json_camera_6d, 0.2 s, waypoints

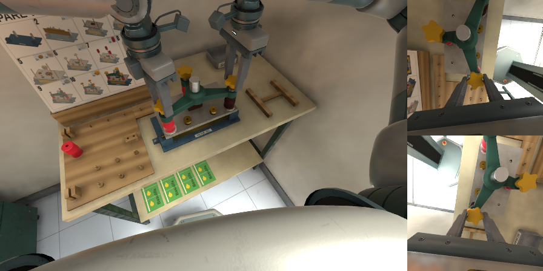R 93 -170 527, 0 52 85, -48 -75 46, 47. L -115 -83 474, 0 53 85, 64 65 -40, 47. Base. Camera 548, 0 -53 -85
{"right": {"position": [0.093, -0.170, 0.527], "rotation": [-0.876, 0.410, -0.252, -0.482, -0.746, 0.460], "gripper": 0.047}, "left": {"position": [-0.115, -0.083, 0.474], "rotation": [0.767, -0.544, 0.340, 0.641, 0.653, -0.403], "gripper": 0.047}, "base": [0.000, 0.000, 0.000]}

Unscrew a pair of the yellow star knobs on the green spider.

{"right": {"position": [0.090, -0.168, 0.526], "rotation": [-0.426, 0.770, -0.475, -0.905, -0.363, 0.223], "gripper": 0.037}, "left": {"position": [-0.115, -0.083, 0.474], "rotation": [0.248, -0.822, 0.512, 0.969, 0.211, -0.130], "gripper": 0.037}, "base": [0.000, 0.000, 0.000]}
